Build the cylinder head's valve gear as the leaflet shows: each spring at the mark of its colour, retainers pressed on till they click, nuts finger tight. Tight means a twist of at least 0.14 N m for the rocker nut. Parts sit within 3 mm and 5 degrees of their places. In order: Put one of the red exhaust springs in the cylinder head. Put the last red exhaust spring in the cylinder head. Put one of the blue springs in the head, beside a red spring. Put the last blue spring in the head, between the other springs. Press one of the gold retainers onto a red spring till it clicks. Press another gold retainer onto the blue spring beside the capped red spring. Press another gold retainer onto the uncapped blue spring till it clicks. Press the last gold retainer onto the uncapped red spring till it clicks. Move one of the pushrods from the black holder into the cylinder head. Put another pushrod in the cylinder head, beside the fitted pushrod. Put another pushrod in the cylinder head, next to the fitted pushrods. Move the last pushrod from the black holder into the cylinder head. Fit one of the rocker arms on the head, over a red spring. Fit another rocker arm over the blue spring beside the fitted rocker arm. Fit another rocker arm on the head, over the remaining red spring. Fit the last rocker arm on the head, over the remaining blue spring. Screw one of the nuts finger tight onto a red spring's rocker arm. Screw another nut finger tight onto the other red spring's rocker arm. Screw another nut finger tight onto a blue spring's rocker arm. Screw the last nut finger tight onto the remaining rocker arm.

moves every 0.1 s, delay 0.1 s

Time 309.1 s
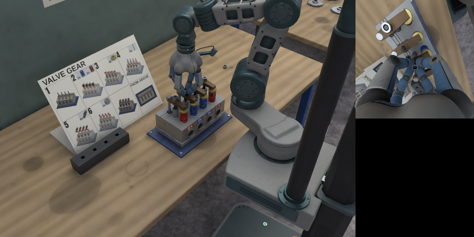C541 R508699514500600500432500426012t500485657i517500657m500516657r484500657e574613492

R499499499500557500500
R499499500500557500500
R499499500500558500500
R499499500500558500500
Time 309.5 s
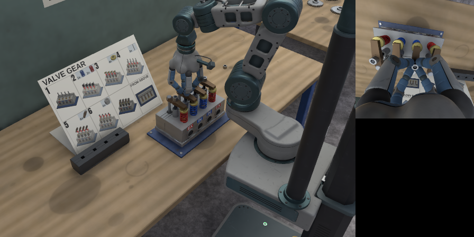C541 R508699514500600500400500493012t500485657i517500657m500516657r484500657e573614488

R499499500500557500500
R499499500500557500500
R499499500500557500500
R499499500500557500500
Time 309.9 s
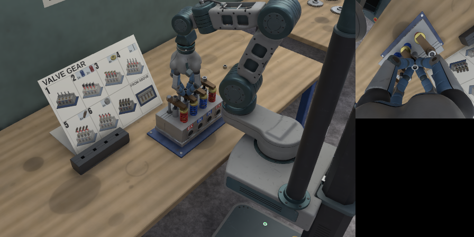C541 R508699514500600500430500572012t500485657i517500657m500516657r484500657e569615482

R499499501500558500500
R499499501500558500500
R499499501501557500500
R499499501501557500500
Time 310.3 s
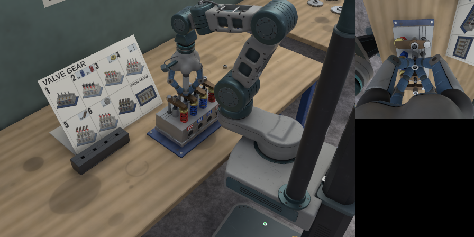C541 R508699514500600499509501600012t500485657i517500657m500516657r484500657e565615474

R500499501501558501500
R500499501500558501500
R500499501500557500500
R500499501500557500500
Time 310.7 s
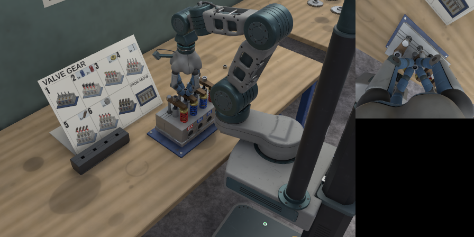C541 R508699514500600499588500548012t500485657i517500657m500516657r484500657e558614466

R500499500500557500500
R500499500500556500500
R500499500500548499500
R500499500500537499500
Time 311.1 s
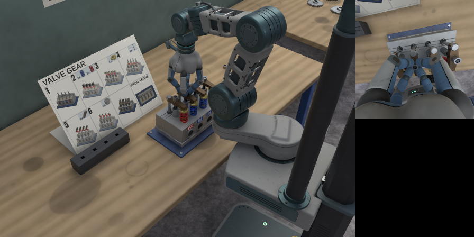C541 R508699514500600499595500470012t500485657i517500657m500516657r484500657e553613462

R500499500501520500500
R501499500501507500500t500510495m501485492
R501499500500501500500t500508496i487500493m501487493r511500494
Rt500507497i489500495m501489495r509500496
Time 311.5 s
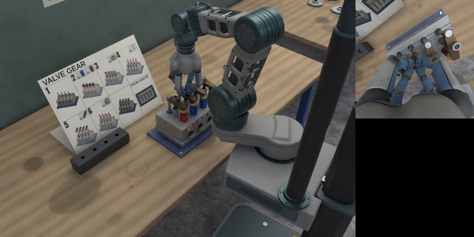C541 R508699514500600500588500452012t500485657i517500657m500516657r484500657e552613461

Rm501489495
R500499500500499500500t500505498i492500496m501492496r507500497
R500499500500497500500t500502499i497500499m500497499r503500499
R500499500500492500500t500499500i501500500m500501500r499500500
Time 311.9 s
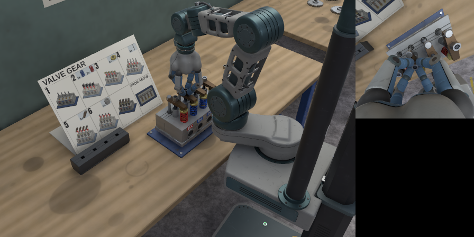C541 R508699514500600500589500454013t500485657i517500657m500517657r484500657e552613461

R501499500500483500500t500497500i503500500m500503500r497500500
R501499500500472500500t500495499i504500499m500505499r495500499
R500500500500459500500
R500500500500448500500t500497500m500502500e512502511
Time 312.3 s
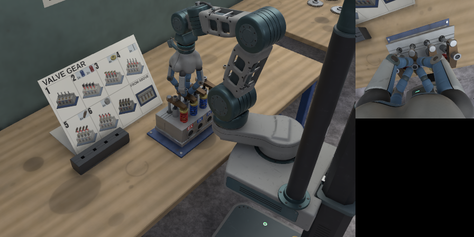C541 R508699514500600500600500494022t500480657i521500657m500521657r479500657e554614463

R500500500500443500500t500498500i501500500m500501500r499500500
R500500501500443500500
R500500500500443500500t500499500
R500500500500443500500
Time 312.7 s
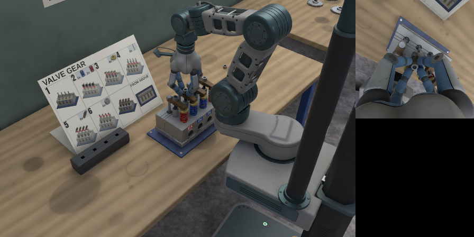C541 R508699514500600500577500564024t500478657i522500657m500522657r478500657e559614467

R500500500499443500500
R500500500499443500500
R500500500500442500500
R500499500500442500500
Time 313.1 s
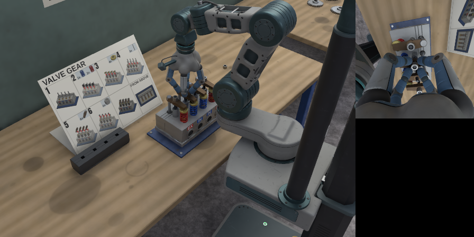C541 R508699514500600500501500600025t500478657i522500657m500522657r478500657e563615472

R500500500500443500500
R500500501500443500500
R500500500500443500500
R500500500499443500500
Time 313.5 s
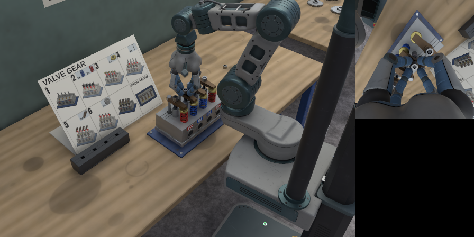C541 R508699514500600501424500566025t500478657i522500657m500522657r478500657e568615479

R500500500499443500500
R500499501500443500500
R500499500500443500500
R500500500500443500500
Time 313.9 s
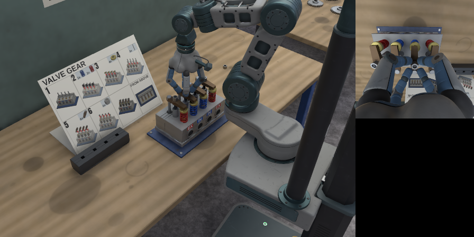C541 R508699514500600500401500485025t500478657i522500657m500522657r478500657e571614486

R500500500500443500500
R500500500500443500500
R500500500500442500500
R500500500500442500500
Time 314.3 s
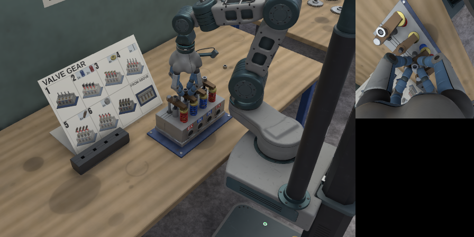C541 R508699514500600500457500410025t500478657i522500657m500522657r478500657e574613494

R500500500500443500500
R500500500500443501500
R500500500500443500500
R500500500500444500500
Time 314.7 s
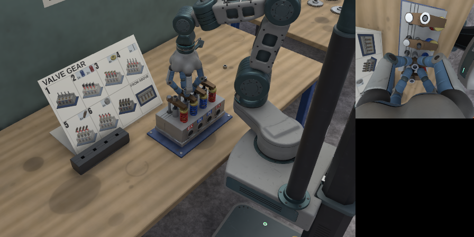C541 R508699514500600500531500405025t500478657i522500657m500522657r478500657e575613497

R500500500500452500500
R500500500500463501500
R500499500500480501500
R500500500500494500500
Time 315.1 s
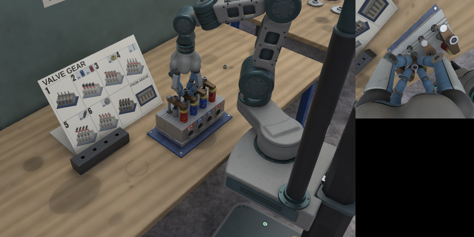C541 R508699514500600500582500442025t500478657i522500657m500522657r478500657e575612500

R500500500
R500500500500500500500
hold
R500500500500501500500t500504500i496500500m500496500r504500500
R500500500500504500500
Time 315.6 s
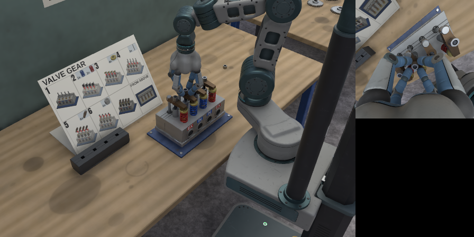C541 R508699514500600500583500444025t500478657i522500657m500522657r478500657e575612500

R500500500500508500500i496500500r504500500
R500500500500517500500t500504500i496500500m500496500r504500500
R500500500500527500500t500504500i496500500m500496500r504500500
R500500500500541500500t500499500i496500500m500501500r504500500
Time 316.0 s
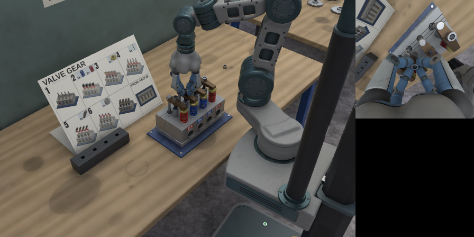C541 R508699514500600500566500425017t500483658i517500657m500519658r483500657e575612499

R500500500500552500500t500501499i498500499m500497498r502500499
R500501500500556500500t500505497i492500496m500491495r507500496
R500501500500557500500t500510496i487500493m500485493r513500493
R500500500500558500500t500510495i485500491m500484492r514500492
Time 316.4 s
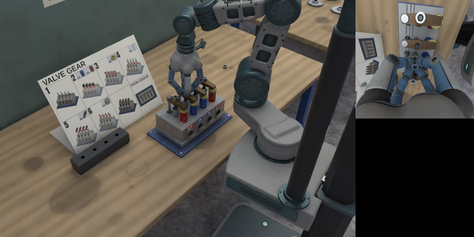C541 R508699514500600500502500400015t500483657i516500657m500518657r484500657e575613497

R500500500500558500500i485500492m500485493
R500499500500557500500m500486493
R500499500499557500500
R500499500499557500500
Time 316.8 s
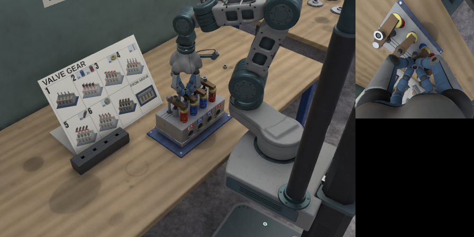C541 R508699514500600500425500434014t500484656i516500657m500517657r485500657e574614492

R499499500500557500500
R499499500500557500500
R499499500500558500500
R499499500500558500500
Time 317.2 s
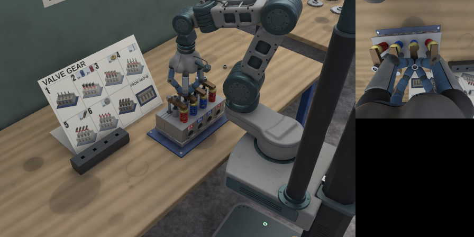C541 R508699514500600500403500525014t500484656i516500657m500517657r485500657e571614485

R499499500500557500500
R499499500500557500500
R499499500500557500500
R499499500500557500500
